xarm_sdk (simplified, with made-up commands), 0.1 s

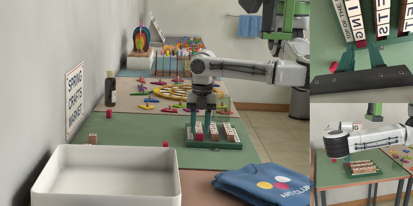R 650 262 59, 0 0 -100, -100 3 0, 35. Base. Camera 769 1767 508, 2 -97 -24, -100 -3 3
arm.set_servo_cartesian([650.0, 262.2, 59.5, 179.9, 0.2, -91.6])
arm.set_gripper_position(313)
base.move(0.0, 0.0, 0.0)

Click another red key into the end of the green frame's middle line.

arm.set_servo_cartesian([660.5, 269.3, 67.1, 179.9, 0.1, -99.1])
